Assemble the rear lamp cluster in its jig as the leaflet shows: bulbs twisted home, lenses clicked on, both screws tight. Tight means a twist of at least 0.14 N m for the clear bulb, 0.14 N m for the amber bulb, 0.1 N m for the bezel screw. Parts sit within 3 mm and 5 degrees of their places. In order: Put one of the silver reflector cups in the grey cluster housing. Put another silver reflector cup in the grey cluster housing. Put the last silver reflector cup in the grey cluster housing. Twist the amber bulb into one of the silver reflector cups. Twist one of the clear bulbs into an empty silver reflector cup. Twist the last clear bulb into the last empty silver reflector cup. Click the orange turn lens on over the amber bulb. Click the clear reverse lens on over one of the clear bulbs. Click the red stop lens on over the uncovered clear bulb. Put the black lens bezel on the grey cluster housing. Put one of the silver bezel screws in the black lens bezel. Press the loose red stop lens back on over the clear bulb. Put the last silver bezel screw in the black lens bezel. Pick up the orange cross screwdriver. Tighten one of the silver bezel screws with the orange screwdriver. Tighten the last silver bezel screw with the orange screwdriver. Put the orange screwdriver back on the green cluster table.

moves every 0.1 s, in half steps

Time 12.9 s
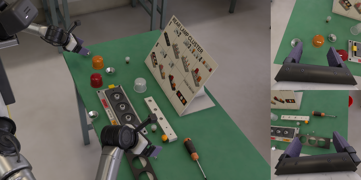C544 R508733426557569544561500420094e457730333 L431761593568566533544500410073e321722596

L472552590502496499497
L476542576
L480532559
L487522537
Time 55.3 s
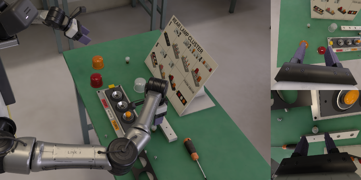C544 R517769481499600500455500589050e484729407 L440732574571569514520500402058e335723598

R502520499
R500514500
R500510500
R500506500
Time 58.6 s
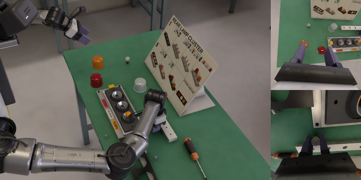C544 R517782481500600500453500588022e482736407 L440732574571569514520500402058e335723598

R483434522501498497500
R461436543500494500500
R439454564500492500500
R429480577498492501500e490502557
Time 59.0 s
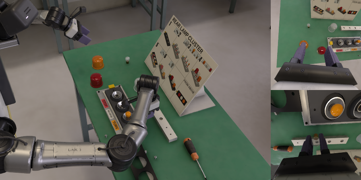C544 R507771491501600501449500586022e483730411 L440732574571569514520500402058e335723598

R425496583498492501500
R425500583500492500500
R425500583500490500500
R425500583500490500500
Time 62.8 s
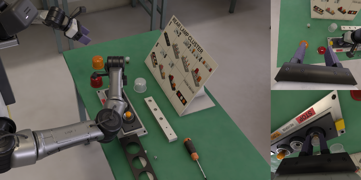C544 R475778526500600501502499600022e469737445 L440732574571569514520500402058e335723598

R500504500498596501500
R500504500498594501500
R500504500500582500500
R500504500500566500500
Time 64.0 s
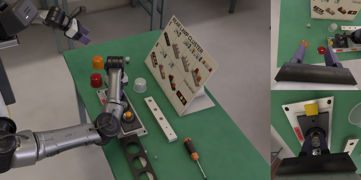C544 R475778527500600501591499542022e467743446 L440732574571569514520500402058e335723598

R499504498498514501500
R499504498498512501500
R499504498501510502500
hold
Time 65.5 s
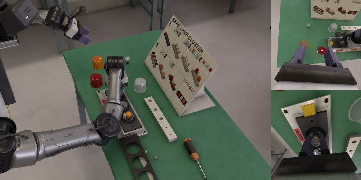C544 R475778527500600501594500535022e467743446 L440732574571569514520500402058e335723598

hold
R500500500500500500500
hold
hold
hold
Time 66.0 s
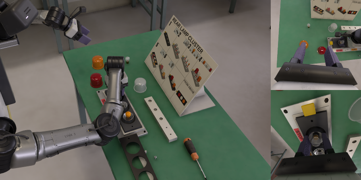C544 R475778526500600501594500535036e467743446 L440732574571569514520500402058e335723598

R500478500500504500500 L516512507502508506500
R500456496500506500500 L532528516506520515500
R511434474506510498500e534462466 L552544525509532524500
R522430445511518496500e556450427 L565554531511540530497
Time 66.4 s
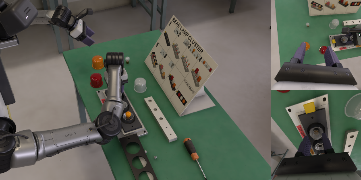C544 R475770525501600502595499531036e470739443 L446737578565576508507505400058e342726598

R529440418518526495500e557468399 L574560530513544534500
R530454405519530495500 L572562532514546535500
R530466400522532496500 L569562535514546535500
R530468400524534495500 L567560536516546535500
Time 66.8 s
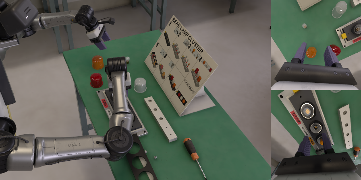C544 R481759506507599516599492510036e480736421 L461750585545589497471511405055e362730595

R532468400523536493500 L569558535516546535500
R534468399523536493500 L570558537516546535496
R533468402523534493500 L568558538514544535500
R531470402523534493500 L566556537515542533500
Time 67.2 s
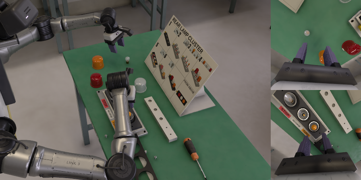C544 R488752485518594530598487483036e482737395 L476762593519598495439508421051e387729587

R533468402523534493500 L557546532513536527500
R534468399523536493500 L544536526510528520500
R532466400525536493500 L529524519508518514500
R532468400525536493500 L516514513505510509500
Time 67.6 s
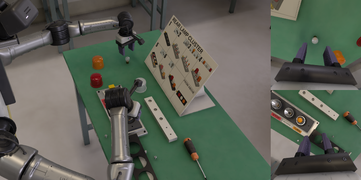C544 R495745464532586539589488456036e478737371 L486770598502600499423501436051e407726574

R532468400523534493500 L507508508
R533466397523534493500 L503508503503502501500
R533466397523534493500
R534466399523532493500 L500506500
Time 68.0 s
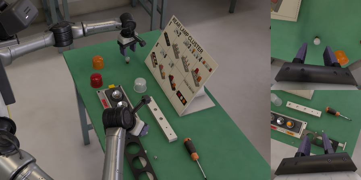C544 R502738442546577544574493433036e468734348 L487772599500600500421500439051e410725571

R528472412519528495500
R522478429514522497500
R517484455509516496500
R511490472506510498500
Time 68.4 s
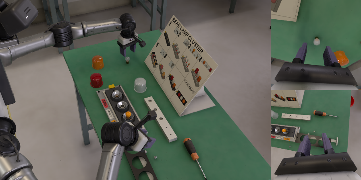C544 R507733427556570544562499422036e458729334 L487773599500600500421500438051e410725571

R506496487
hold
R500500500500500500500
L500500500
L500502500500500500496
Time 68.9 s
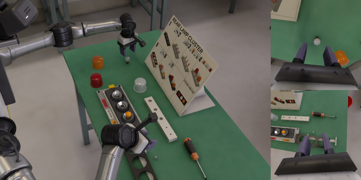C544 R508732426557570544561500420036e457728333 L487772599500600500421500438051e410725571

L499508498
L499518498500500500490
L497528499
L497536497500500500497
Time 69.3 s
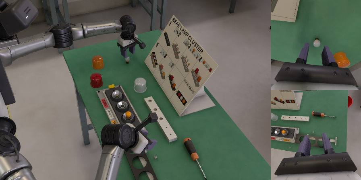C544 R508732425557570543561500420036e457728333 L486776599500600500421500438041e409727571

L497538497
L499534498
L499524498
L500518500
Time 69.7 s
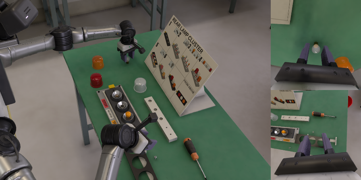C544 R508732425557570543561500420036e457728333 L486783598500600500421500438038e409730570

L500512500
L500508500
L500504500
L500502500
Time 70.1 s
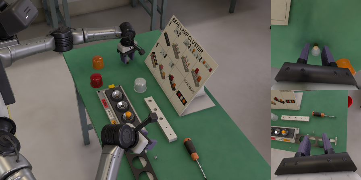C544 R508732426557570543561500420036e457728333 L486785598500600500421500438038e410731569

hold
L500500500500500500478
hold
hold
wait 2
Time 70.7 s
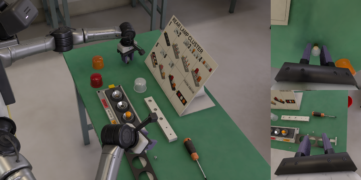C544 R508732426557570543561500420036e457728333 L486785598500600500421500438024e410731569

hold
hold
hold
hold
L500500500500500500490
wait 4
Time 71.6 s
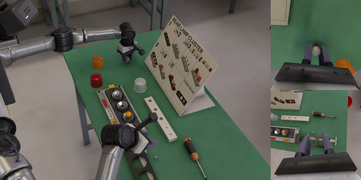C544 R508732426557570543561500420036e457728333 L486785598500600500421500438022e410731569

hold
hold
L500478500
L499456492
L500448461
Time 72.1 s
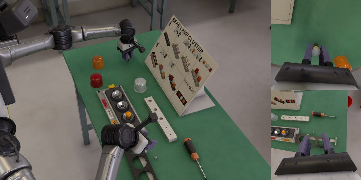C544 R508732425557570543561500420036e457728333 L486779597501600501421501438022e409729571

L495458425
L494474400498500501500
L493490391
L494496389
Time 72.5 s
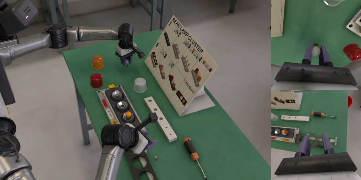C544 R508732425557570543561500420036e457728333 L485774576501600500421501438022e403731575

L496496388
L496498390
L494498389
L494496389
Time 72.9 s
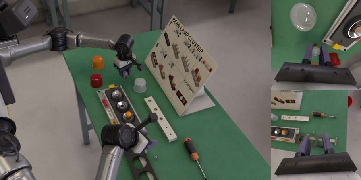C544 R508732425557570543561500420036e457728333 L484773553500600500421501438022e404734574

L494496391e522522472
L496496390e525518469
L494498391e529514465
L494496391
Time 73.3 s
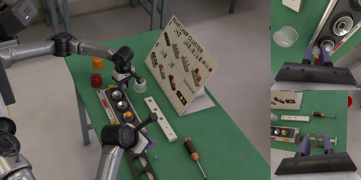C544 R508732425557570543561500420036e457728333 L483772530500600500421500438022e409737567

L496496394
L496496412
L498496432
L498498456
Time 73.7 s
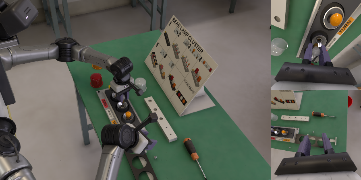C544 R508732425557570543561500420036e457728333 L482772512500600500421500438022e415738560

L499500475
L498504490
L499506496
L500506500
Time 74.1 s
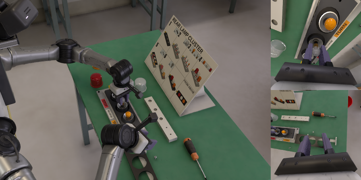C544 R508732426557570543561500420036e457728333 L482772510500600500421500438022e416739558

hold
L500502500
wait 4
L501502502
L500506500
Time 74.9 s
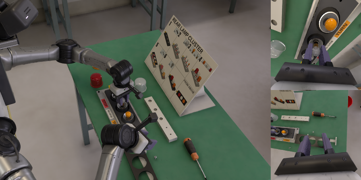C544 R508732425557570543561500420036e457728333 L482773510500600500421500438022e416739558

L500510500
L500510500
L500510500
L500510500
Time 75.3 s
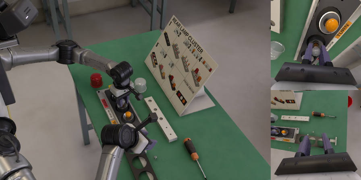C544 R508732425557570543561500420036e457728333 L482775510500600500421500438022e416740558

L500510500
L500510500
L500510500
L500510500
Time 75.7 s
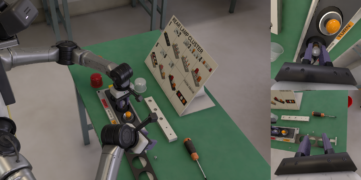C544 R508732426557570543561500420036e457728333 L482777510500600500421500438022e416741558

L500506500
L500502500
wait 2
L500502500500528500500
L500502500500556500500
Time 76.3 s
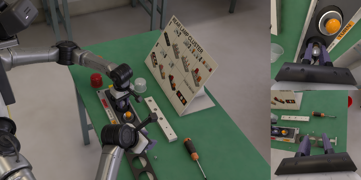C544 R508732426557570543561500420036e457728333 L482778510500600500417500444022e416741558

L500502500500578500500
L500502500500590500500
L500502500500594500500
L500502500500594500500
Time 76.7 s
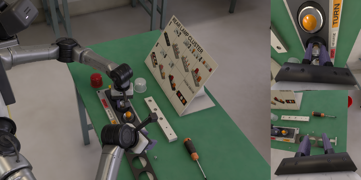C544 R508732426557570543561500420036e457728333 L482778510500600500400500503022e416737559

L500502500502596499500e503492501
L500502500502594499500
L500502500500580500500
L500502500500564500500
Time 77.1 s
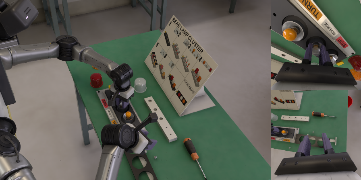C544 R508732425557570543561500420036e457728333 L482778510500600500422500563022e417735560

L500502500502552499500
L500502500500542500500
L498502501500536500500
L498502501502532499500
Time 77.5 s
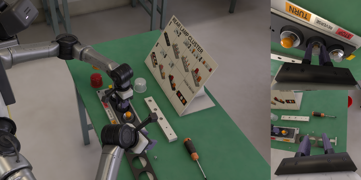C544 R508732425557570543561500420036e457728333 L482778510500600500445500584023e417734560

L498502501502528499500
L498502501500524500500
L498502501500518500500
L498502501500514500500
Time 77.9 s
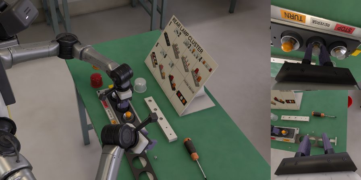C544 R508732425557570543561500420036e457728333 L482778510501600500459500591022e417733560

L498502501500512500500
L498502501500510500500
L498502501500508500500
hold
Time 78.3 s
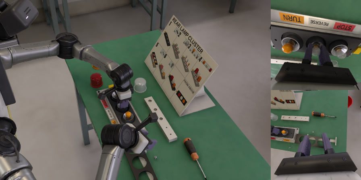C544 R508732425557570543561500420036e457728333 L482778510501600500465500594022e417733560

hold
L498502501501502502515
L498502501501502502514
L498502501500502500500
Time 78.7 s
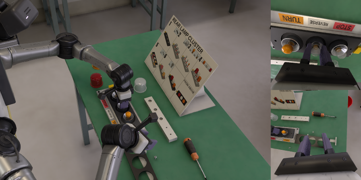C544 R508732425557570543561500420036e457728333 L482778510500600500466500594032e417733560

hold
hold
hold
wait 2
L500478500
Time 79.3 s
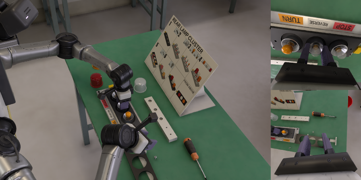C544 R508732426557570543561500420036e457728333 L482778510500600500467500594036e417733560

L497456503498498501503
L488444524490480497500
L477450545483462496507
L466468562478450493500
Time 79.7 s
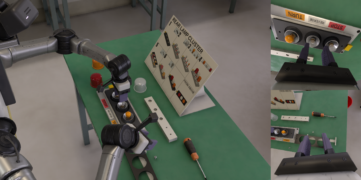C544 R508732425557570543561500420036e457728333 L479768515503600494454506589043e413730566

L463484566476446494504
L467494564476444492500
L471498558476444492503
L474500555476444492500
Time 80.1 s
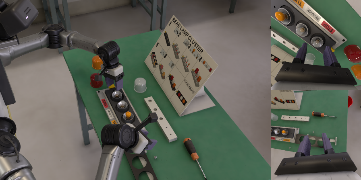C544 R508732425557570544561500420036e457728333 L472766528514597480424523561050e397733580

L474500551476444492503
L476500550476444492500
L477500547474444493500
L479498547474444493500
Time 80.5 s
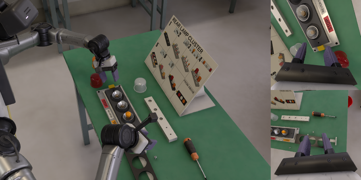C544 R508732426557570544561500420036e457728333 L467766538529591471409536520053e381737587

L481498546476444492505
L481498546476444492500
L481498546476444492503
L479500547476444494500
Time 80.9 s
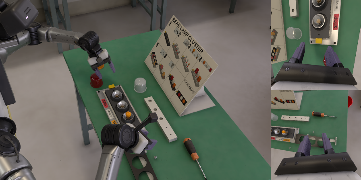C544 R508732425557570544561500420036e457728333 L463765548547584471412540475061e367739592

L479500547476444492500
L480498548476444492500
L478498549476444492505
L479498551476442492500
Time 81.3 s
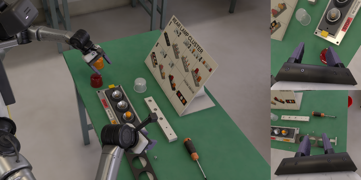C544 R508732425557570544561500420036e457728333 L459765558561576479433536435066e354739594

L477498552476444492503
L476500554476444492500
L474500559476444492504
L471500563476444492500
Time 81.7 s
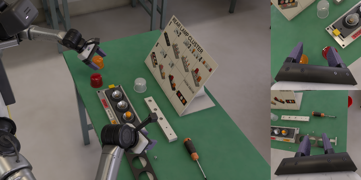C544 R508732425557570544561500420036e457728333 L453765570571570494468525409073e342738595

L468498568474442493504
L466500573474442493500
L464504574476446492503
L468506562481454495500
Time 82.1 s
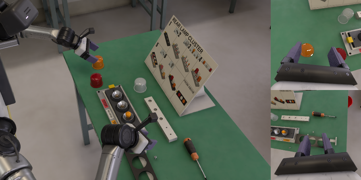C544 R508732426557570544561500420036e457728333 L446765585574566511509507401080e332735595

L476508548486464497500
L487512527492480497500
L495516510497492499500
L499512503
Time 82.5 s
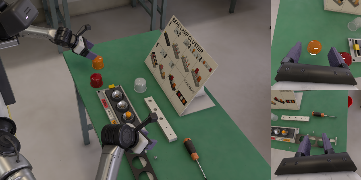C544 R508732426557570543561500420036e457728333 L443767592573566519526500403080e328735595

L500508500
hold
hold
hold
